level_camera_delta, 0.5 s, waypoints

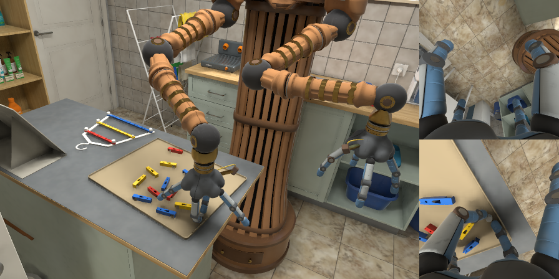R 12 682 692, 0 100 0, -33 0 -94, 20, tips 0 -20 178, 146 0 157, 0 20 178, -146 0 157. L 502 554 737, 0 100 0, -95 0 32, 195, tips 0 110 179, 110 0 179, 0 -110 179, -110 0 179. Base. Camera 704, 3 50 86, 100 -6 0

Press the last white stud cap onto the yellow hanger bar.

R499501500500500500480t500506501i499500500m500494501r500500500 L499500500500500500500 B500500500
